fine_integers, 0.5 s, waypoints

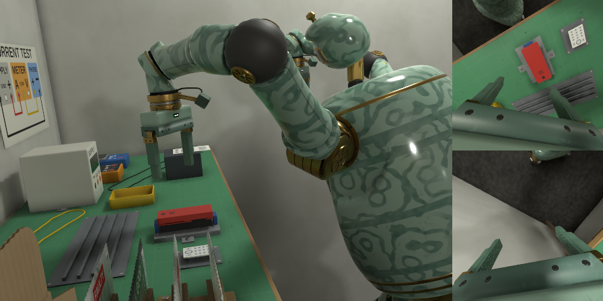R 579 -384 167, 0 0 -100, 0 100 0, 110. L 382 421 133, 0 0 -100, -15 99 0, 94. Base. Camera -296 995 338, 66 -72 -20, -75 -66 -10
57949,-38387,16712,-1,-31400,0,11000,38214,42129,13254,2336,-31327,7,9431,0,0,0

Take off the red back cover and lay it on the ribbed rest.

57930,-38401,16705,-1,-31409,1,11000,34716,44542,13346,11580,-29314,-63,7414,2,17,-4
